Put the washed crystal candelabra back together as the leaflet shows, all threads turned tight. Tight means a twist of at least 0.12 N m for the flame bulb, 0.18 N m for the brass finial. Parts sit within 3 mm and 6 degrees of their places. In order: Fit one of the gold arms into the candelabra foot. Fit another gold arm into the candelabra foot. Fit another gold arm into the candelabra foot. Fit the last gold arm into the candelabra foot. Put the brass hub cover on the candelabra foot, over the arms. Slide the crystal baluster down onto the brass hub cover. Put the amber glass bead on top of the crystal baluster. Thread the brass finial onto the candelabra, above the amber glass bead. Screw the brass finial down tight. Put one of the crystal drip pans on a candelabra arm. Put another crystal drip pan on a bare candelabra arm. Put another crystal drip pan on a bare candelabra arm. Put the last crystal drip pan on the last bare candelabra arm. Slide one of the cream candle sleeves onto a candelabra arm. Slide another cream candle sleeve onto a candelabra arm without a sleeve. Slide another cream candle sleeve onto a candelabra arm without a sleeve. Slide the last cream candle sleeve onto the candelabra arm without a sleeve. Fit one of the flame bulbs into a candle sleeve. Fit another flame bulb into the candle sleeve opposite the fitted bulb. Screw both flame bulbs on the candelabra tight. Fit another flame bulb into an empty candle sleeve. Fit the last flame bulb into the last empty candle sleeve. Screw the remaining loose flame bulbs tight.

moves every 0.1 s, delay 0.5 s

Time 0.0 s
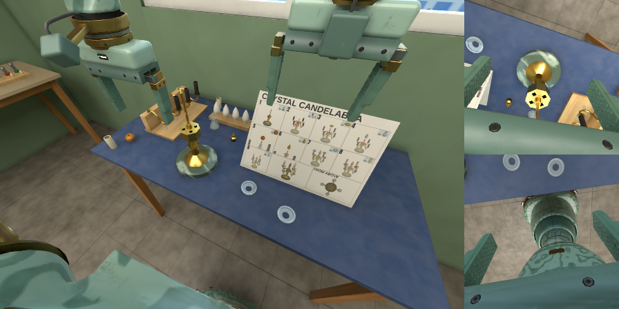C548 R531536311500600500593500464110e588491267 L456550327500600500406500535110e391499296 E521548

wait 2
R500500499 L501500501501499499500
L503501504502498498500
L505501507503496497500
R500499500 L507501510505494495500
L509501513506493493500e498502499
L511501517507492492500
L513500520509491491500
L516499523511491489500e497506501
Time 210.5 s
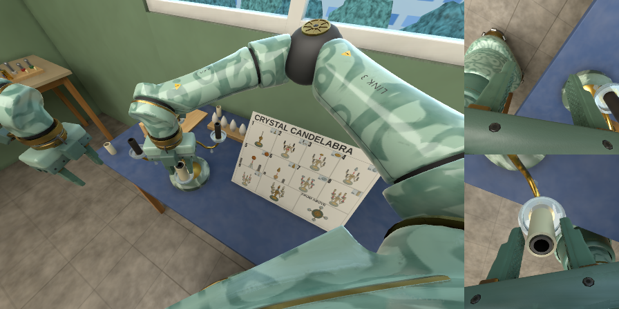C551 R465601321500600500600500508041e535526331 L405596316500600500521500598058e377537249 E478551

R500478500501502500516
R501470500501510500500
R504466501500520500500
R510469505500531500500
R517476510500539500500
R527486515500544500500
R534494519500544500500
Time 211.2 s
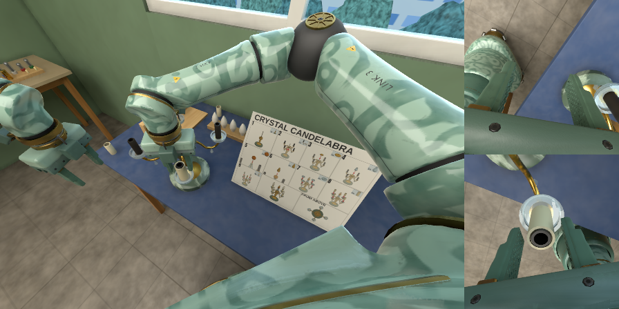C551 R465596321499600501600500507057e535523330 L405596316500600500521500598058e377537249 E478551

R537499521500543500500
R539501522500544500500
R539501521500544500500
R540501522500544500500
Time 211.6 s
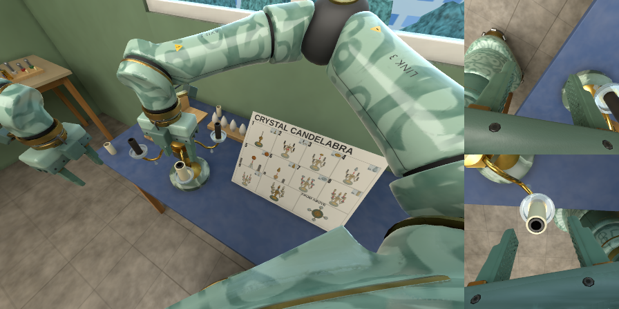C551 R469584323500600501594501466057e541517331 L405596316500600500521500598058e377537249 E478551

R540501522500544500500
R539501522500544500500
R539501522500544500500
R539501522500543500500
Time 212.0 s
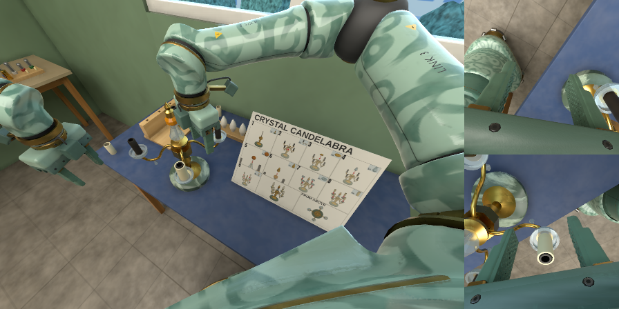C551 R483582332500600501555501417057e556518333 L405596316500600500521500598058e377537249 E478551

R539502523500543500500
R539502523500543499500
R539501522500544499500
R538500522501543500500
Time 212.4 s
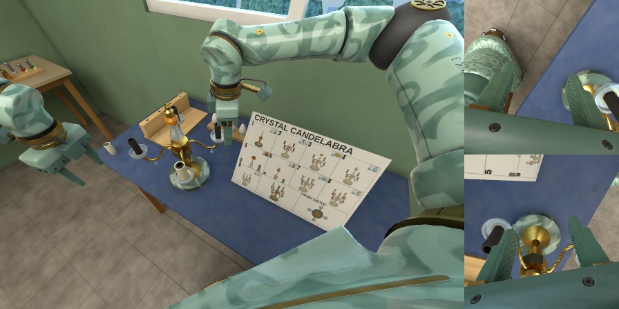C551 R500583342500600500494500400057e572521332 L405596316500600500521500598058e377537249 E478551

R538501522501543500500
R539501522500543499500
R539502522500544500500
R539501522500544500500
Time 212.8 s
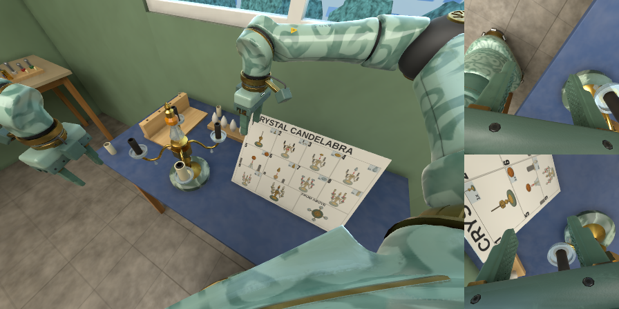C551 R517584352500600500436500424057e585524329 L405596316500600500521500598058e377537249 E478551

R539501522500543500500
R539501523500544499500
R537503522500543499500
R534506520501543499500
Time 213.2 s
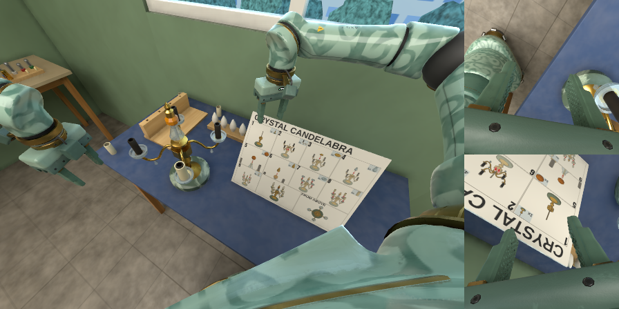C551 R533584361500600500403500476057e595527325 L405596316500600500521500598058e377537249 E478551

R528513516501543500500
R521520511501541500500
R512521506500533499500
R505519503500525499500
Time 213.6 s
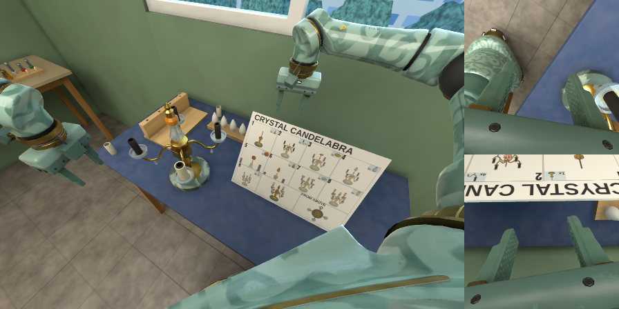C551 R549585371500600499408500540057e602529321 L405596316500600500521500598058e377537249 E478551

R501511501501513500500
R500503500501504500500
hold
hold
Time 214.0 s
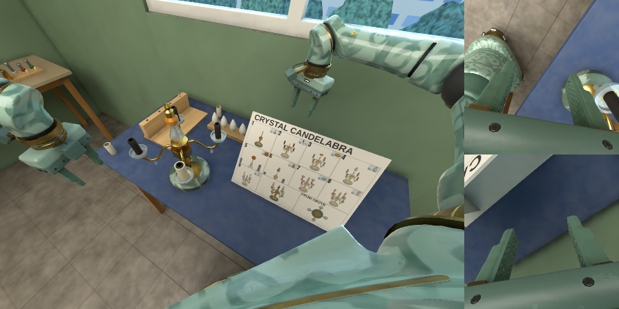C551 R561590378499600500449500586057e604533319 L405596316500600500521500598058e377537249 E478551

hold
hold
hold
B502501501
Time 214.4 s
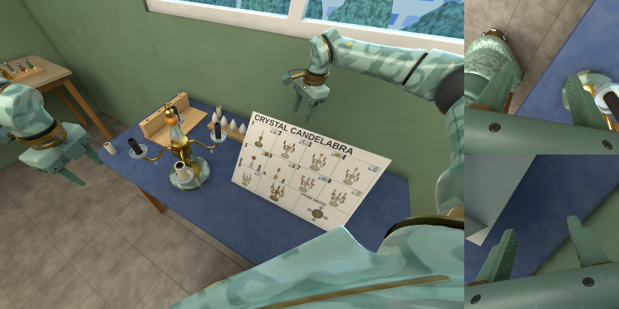C551 R563596379500600500470500595057e604536319 L405596316500600500521500598058e377537249 E478551

B505503502
B508505503
B510507503
B512508504
B515510505
B517511505
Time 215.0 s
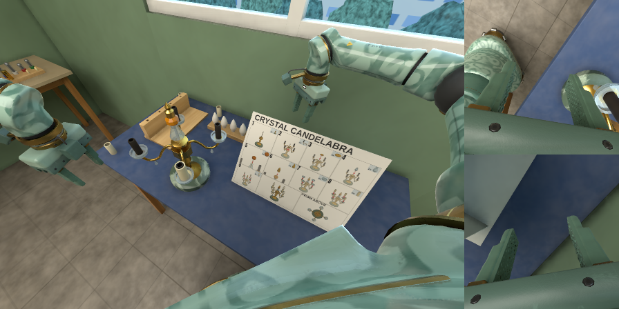C551 R562596379500600500470500595057e604536320 L405596316500600501521500598058e377537250 E478551

R499500500 B519513506
B521514507
B523515507
B524516507
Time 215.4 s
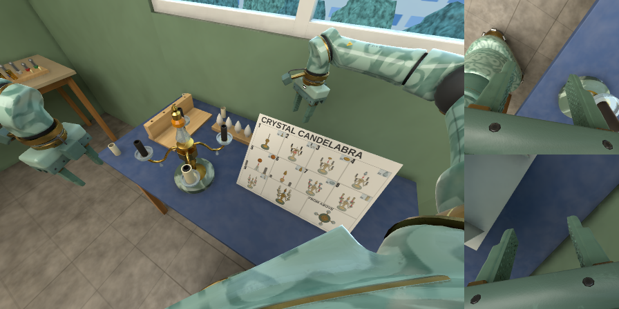C551 R562596379500600500470500595057e605536319 L405596316500600500521500598058e378537249 E478551

B525517508
B526518509
B527518509
B528519509
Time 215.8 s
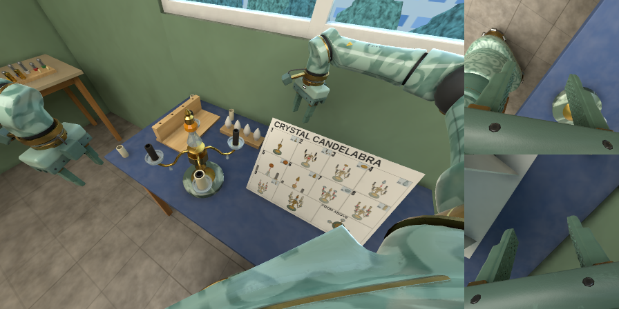C551 R562596379500600500470500595057e606536319 L405596316500600500521500598058e378537249 E478551

B528519509
B528519509
B528518509
B528518509
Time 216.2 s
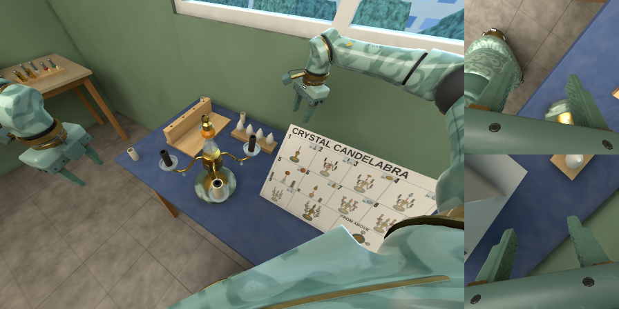C551 R562596379500600500470500595057e606536318 L405596316500600500521500598058e378537249 E478551

B528519508
B526518508
B525517508
B524516508
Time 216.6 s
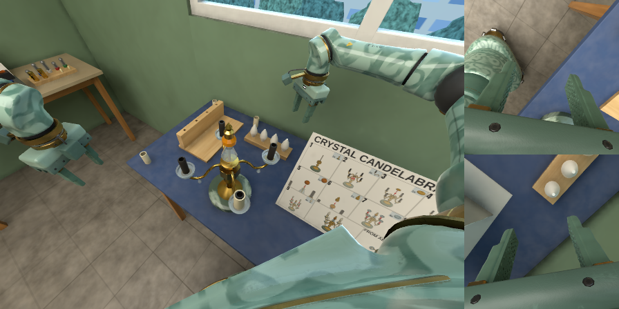C551 R562596379500600500470500595057e606536318 L405596316500600500521500598058e379537249 E478551

B523515507
B520513506
B519512506
B517511506
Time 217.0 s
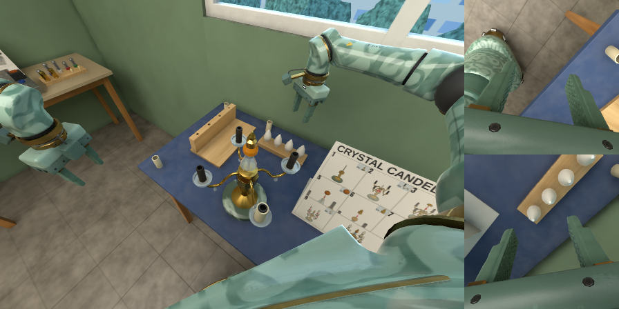C551 R562596379500600500470500595057e606535318 L405596316500600500521500598058e379537249 E478551

B514510505
B512508504
B510506503
B507505502
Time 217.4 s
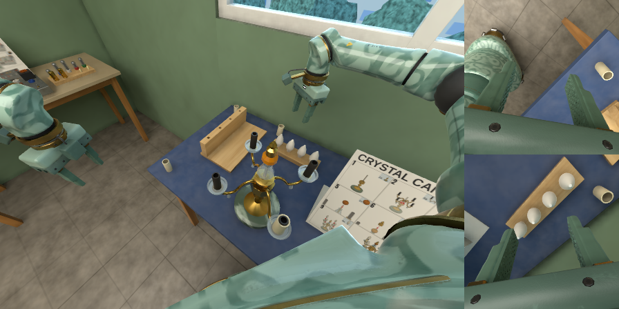C551 R562596379500600500470500595057e606535318 L405596316500600500521500598058e378537249 E478551

B504503501
hold
B502501501
B503502501
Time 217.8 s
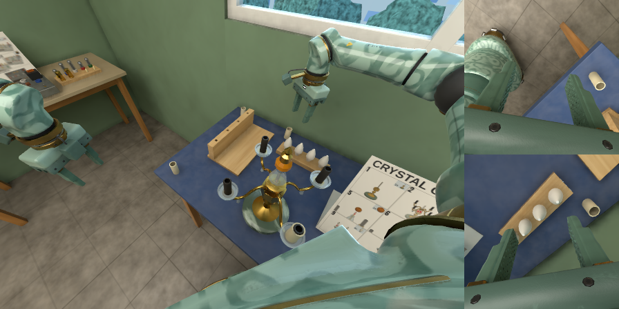C551 R563596379500600500470500595057e605536319 L405596316500600500521500598058e378537249 E478551

B505503501
B508504502
B511505504
B513506504
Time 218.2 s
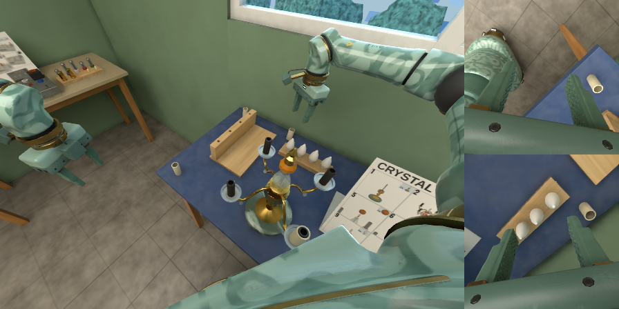C551 R562596379500600500470500595057e604536320 L405596316500600500521500598058e377537249 E478551

B515507505
B517508505
B519509506
B520510506
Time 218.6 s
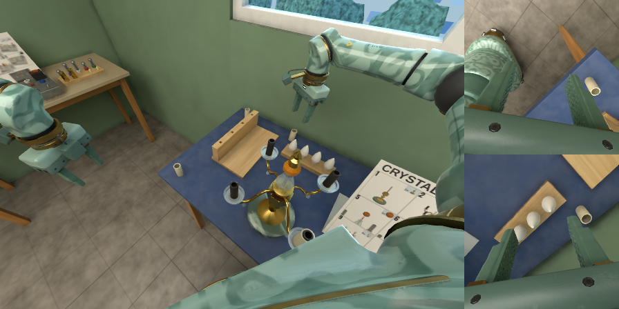C551 R562596379500600500470500595057e605536319 L405596316500600500521500598058e377537249 E478551

B522511507
B524511508
B525512508
B527513508
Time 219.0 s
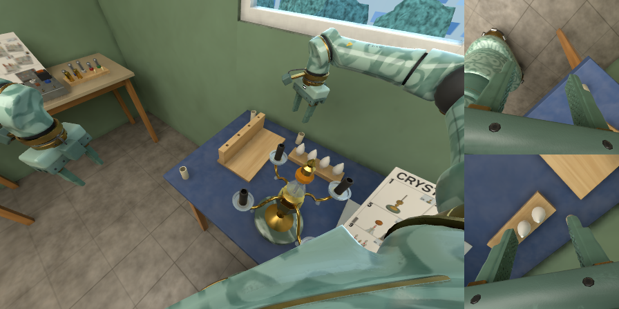C551 R562596379500600500470500595057e605536319 L405596316500600500521500598058e378537249 E478551

B527513509
B528513509
B528514509
B528514509
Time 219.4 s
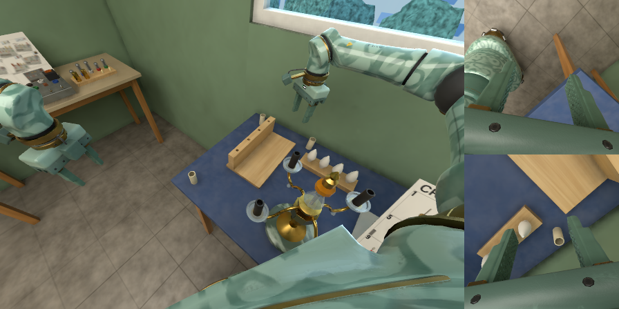C551 R562596379500600500470500595057e606536318 L405596316500600500521500598058e378537249 E478551

B528514509
B528513509
B528513509
B527513508
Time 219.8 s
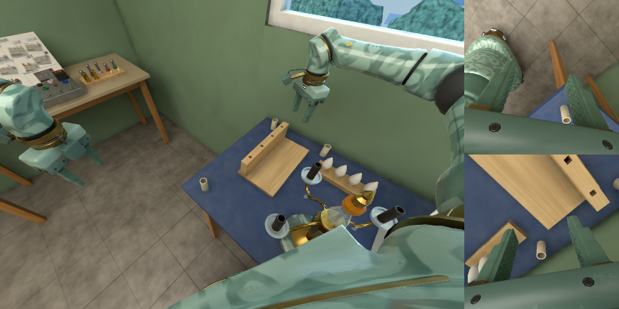C551 R562596379500600500470500595057e606536318 L405596316500600500521500598058e378537249 E478551

B527513508
B525513508
B524512508
B523511507
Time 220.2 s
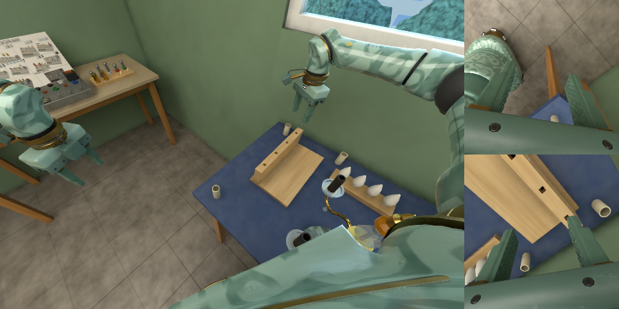C551 R562596379500600500470500595057e606536318 L405596316500600500521500598058e378537249 E478551

B521510507
B519509506
B517508505
B515507505
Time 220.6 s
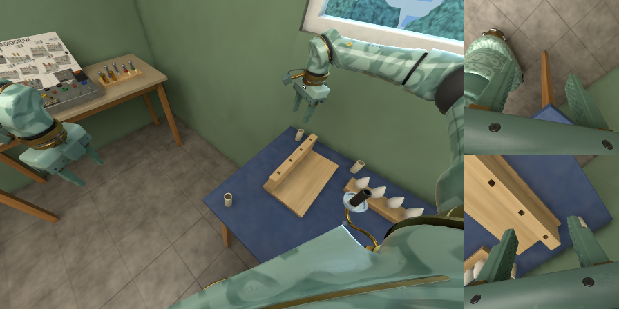C551 R562596379500600500470500595057e606536318 L405596316500600500521500598058e378537249 E478551

B513506504
B511506504
B509505503
B506503502
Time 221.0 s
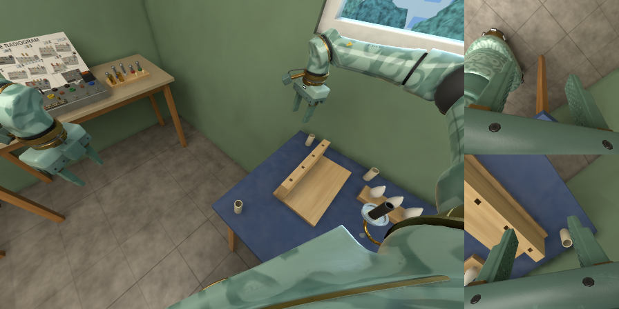C551 R562596379500600500470500595057e605536319 L405596316500600500521500598058e378537249 E478551

B504501501
hold
hold
hold
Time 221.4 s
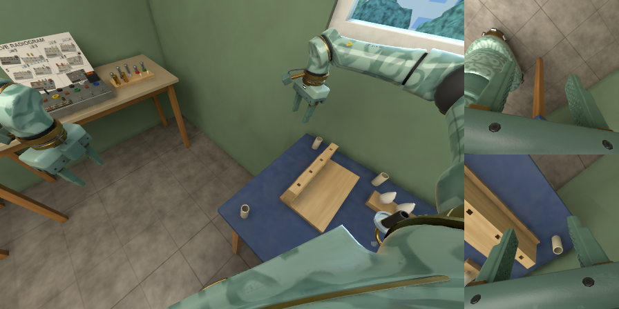C551 R562596379500600500470500595057e605536319 L405596316500600500521500598058e377537249 E478551

hold
R500503500e500506500 L500503500e500504500
R500511500e500516501 L500511500e499513501
R500520500e501525502 L500520500e498522502
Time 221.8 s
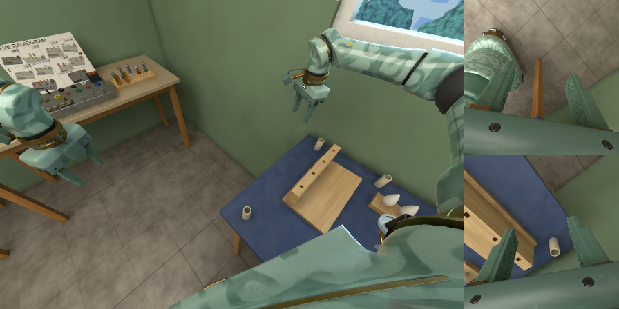C551 R562596379500600500470500595057e604536319 L405596316500600500521500598058e377537249 E478551

R500526500e501529502 L500526499e497527502
R500522500e502526502 L500522500e497524502
R501518500500500500500e502524502 L500518500500500500500e497522502
R501517499e502523502 L500517499e496521502
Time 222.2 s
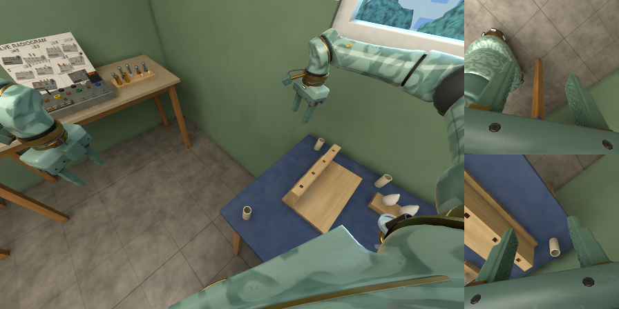C551 R562596379500600500470500595057e604536320 L405597316500600501521499598058e377537249 E478551

R500519499e502526502 L500520499e496524502
R500516500e502526502 L500516499e495523502
R500508499e502520501 L500508499e496517501
Re501511500
